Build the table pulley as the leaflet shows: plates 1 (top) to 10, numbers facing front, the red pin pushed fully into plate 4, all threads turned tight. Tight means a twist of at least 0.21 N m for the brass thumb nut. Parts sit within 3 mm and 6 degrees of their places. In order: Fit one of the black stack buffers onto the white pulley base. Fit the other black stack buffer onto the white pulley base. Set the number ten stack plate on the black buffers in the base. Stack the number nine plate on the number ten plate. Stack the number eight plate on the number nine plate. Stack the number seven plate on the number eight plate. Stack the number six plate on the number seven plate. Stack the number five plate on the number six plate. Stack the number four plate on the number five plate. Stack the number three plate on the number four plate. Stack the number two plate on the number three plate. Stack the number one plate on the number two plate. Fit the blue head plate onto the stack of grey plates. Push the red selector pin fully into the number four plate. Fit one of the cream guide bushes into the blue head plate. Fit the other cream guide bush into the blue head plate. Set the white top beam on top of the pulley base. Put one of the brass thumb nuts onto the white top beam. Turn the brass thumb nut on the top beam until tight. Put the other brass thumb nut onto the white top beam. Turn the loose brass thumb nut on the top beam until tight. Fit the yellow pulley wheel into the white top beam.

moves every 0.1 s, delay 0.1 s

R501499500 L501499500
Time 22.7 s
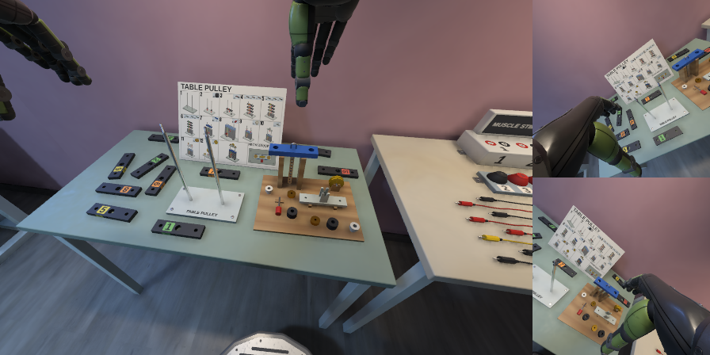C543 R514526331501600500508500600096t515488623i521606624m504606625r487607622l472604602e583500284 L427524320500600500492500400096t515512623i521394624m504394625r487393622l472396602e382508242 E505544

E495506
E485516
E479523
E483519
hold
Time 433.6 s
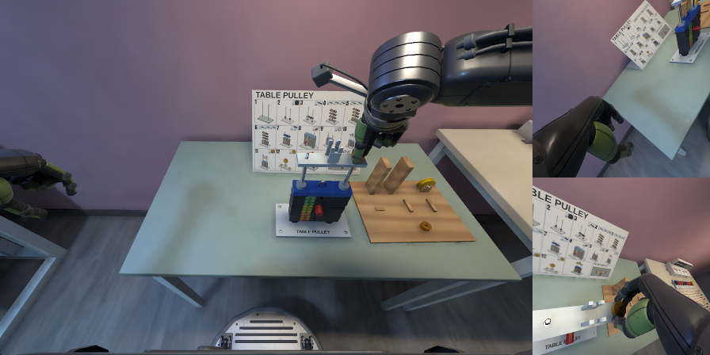C548 R552572332501600499570500571020t513529624i524565625m506564625r490540561l479539555e603511286 L402576305500600500458500409024t515480625i515426625m506457574r490460566l479461560e374532211 E500549

R500500501500492500500t501496499i500505500m500504499
R501500500500470500500e524509484
R502499500500454501500t501498500i500501500
R501499499500448500500t501498500m500501500r500500501l500500501
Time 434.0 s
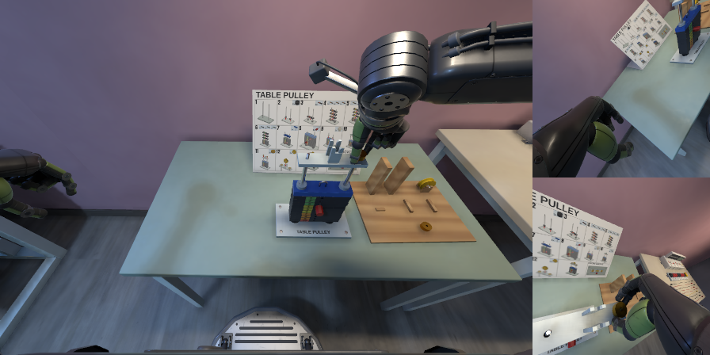C548 R552572332501600499554500584028t513525623i523569625m506568624r490540562l479539556e611515280 L402576305501600500458500409024t515480625i515426625m506457574r490460566l479461560e374532211 E500549

R501500499500447500500t501499501i500500501m500501501r500500502l500500502e538530470
R501500500500449500500i500501500m500501501
R501499500500451501500m500502501r500500502l501500502
R501499501500455501500t501505501i500495500m500496501r500500502l500500502
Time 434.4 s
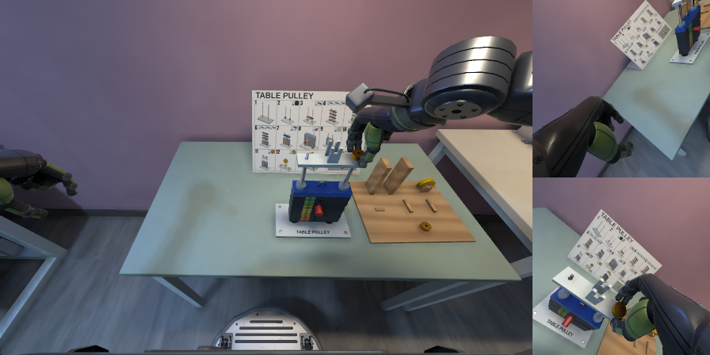C548 R551573332502600499479502598030t514524624i523569625m506569625r490540564l478539558e624528270 L402576305501600500458500409024t515480625i515426625m506457574r490460566l479461560e374532211 E500549

R501499501500463501500t501505500i500496500r500500502
R501499501500474501500t501505500i500496500m500495500l500500501
R501499501500497500500t501504499i500499500m500499499e500498498
R500500500500519500500t501512497i500496499m500497498r500500498l501500499e497490499
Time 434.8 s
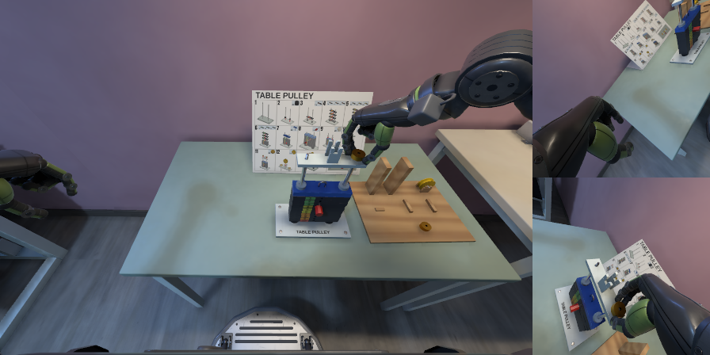C548 R551573332501600499438502579024t515526625i523566625m506565626r490540566l478539559e626532268 L402576305500600500458500409024t515480625i515426625m506457574r490460566l479461560e374532211 E500549

R499500499500534500500t501515496i500495499m500496498r500500497l501500497
R499499500500542500500t502516496i499494498m500495498
R499500501500548499500t504517495i499493498m500494498r500500497l501500497
R499500501500551499500t505519494i499491497m500492497r500500497l501501497e470467526
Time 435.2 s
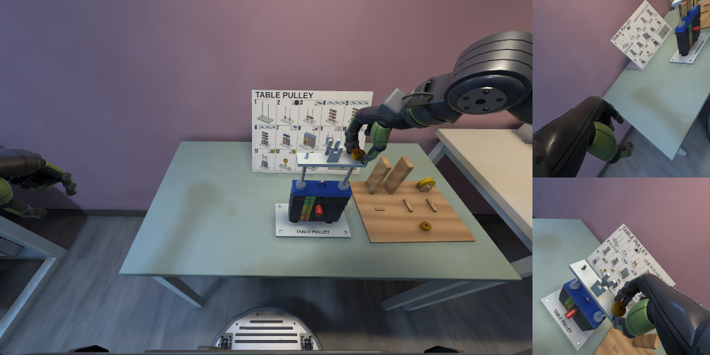C548 R552572332500600498485502599020t513529624i524565625m506564624r490540563l479539557e621524272 L401576305500600500458500409024t515480625i515426625m506457574r490460566l479461560e374532211 E500549

R499499501500554499500t505520493i499491497
R499499502501555499500r500500498l500500498
R499499502501548499500t502509498i499496499m500496499r500500499l500499500e459476528
R499499502500538499500t500499500i500501500m500501500r500500501l500499501
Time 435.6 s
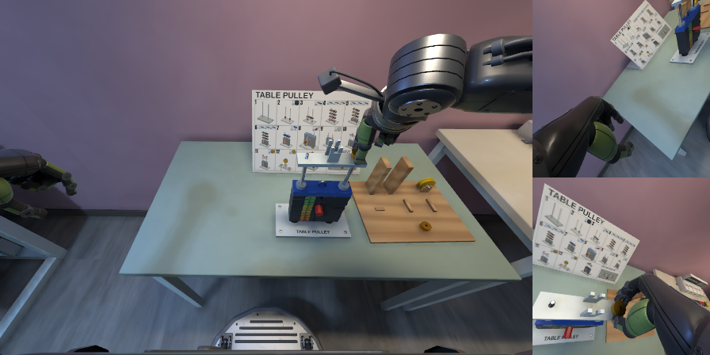C548 R552572332500600498552501586020t513529624i524564625m506564624r490540560l479540554e609514282 L402576305500600500458500409024t515480625i515426625m506457574r490460566l479461560e374532211 E500549

R500499502500516499500t500498500i500503500m500503500
R500500501500492500500t501496500i500505500m500504500
R501500500500470501500i500504500
R502500500500455501500i500502500e537519475
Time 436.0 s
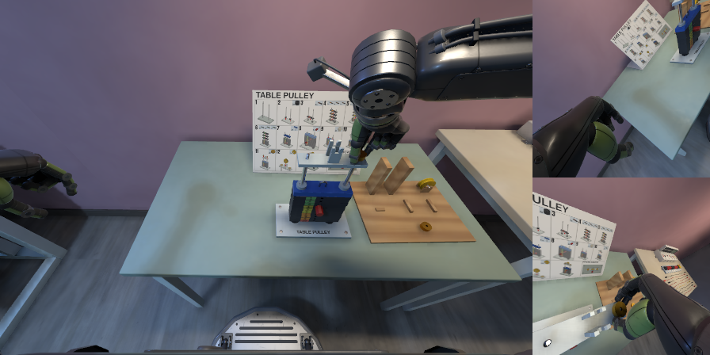C548 R551572332501600499567501574027t512526624i524568625m506568625r490540561l479539555e607513283 L402576305501600500458500409024t515480625i515426625m506457574r490460566l479461560e375532211 E500549

R502499500500448500500r500500501
R501499499501446500500t501499500m500501500r500500502l500500502
R501500499501449501500t502499500i500501500
R501499500500452501500m500501500r500500502e522526477
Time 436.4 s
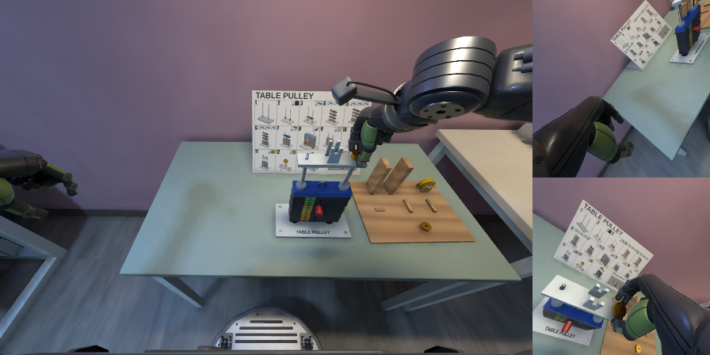C548 R551573332501600498506502600029t513524624i524569625m506568625r491540562l479539556e619522274 L402576305500600500458500409024t515480625i515426625m506457574r490460566l479461560e374532211 E500549

R501499501500456500500t501504501i500497501m500496501r500500503l500500503
R501499501501463501500
R501499501500472501500t501504500i500496500m500496500
R501499501500484500500i500499499m500499499
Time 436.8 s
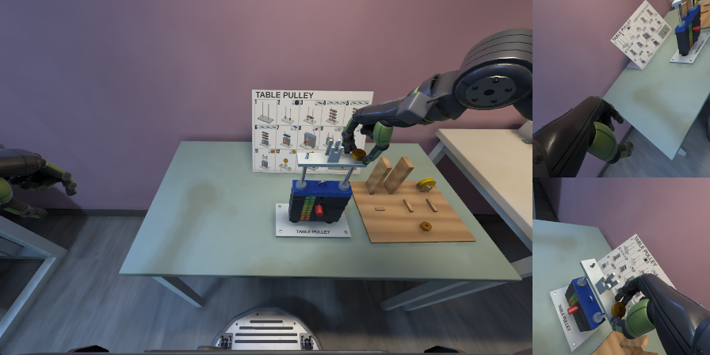C548 R551572332501600499445501583026t515526625i524568626m506566626r491540565l479539559e626531267 L402576305500600500458500409024t515480625i515426625m506457574r490460566l479461560e374532211 E500549

Rt500509498i499497499m500497499r500500499l500501499
Rt500516496i499494499m500494498r500500497l501500498
Rt501522493i499491498m500491497l501501497
R500500501500502500500t501526491i499490497m499490496r500500497
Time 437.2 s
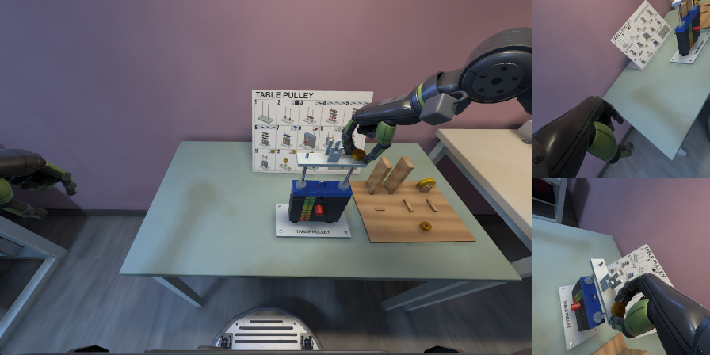C548 R551572332501600499434501575022t516527625i523565625m506564625r491540565l479539559e626532268 L402576305500600500458500409024t515480625i515426625m506457574r490460566l479461560e374532211 E500549

R500500501500512500500r500500497l501500497
R500500501500524500500i498490497m499489496l500500498e497489500
R500500501500536499500t501523492m500490496r500500497l500500498
R500500501500544499500t501520494i499492498r499500497l500500498
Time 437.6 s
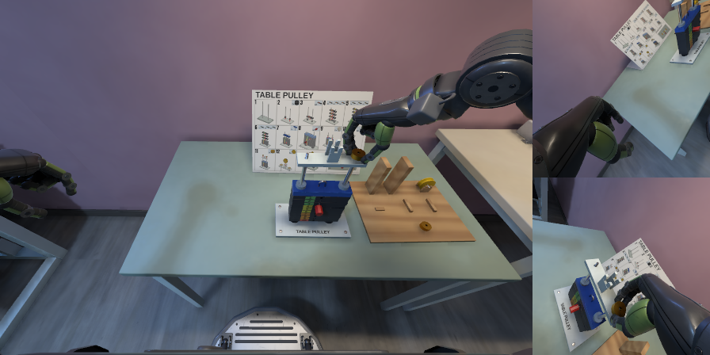C548 R551572332500600499448501585020t516529624i524563625m506564625r491540561l479539555e626531267 L402576305500600500458500409024t515480625i515426625m506457574r490460566l479461560e374532211 E500549

R500500501500547500500t501519494m500491497l500501498
R500500501500550500500t502518495i499493498m500492497r500501498l500501498e471468525
R500501501500553499500t502517495i499494498r500501498l500501498
R500501501499555499500t502515496i499495499m500493498e455468532
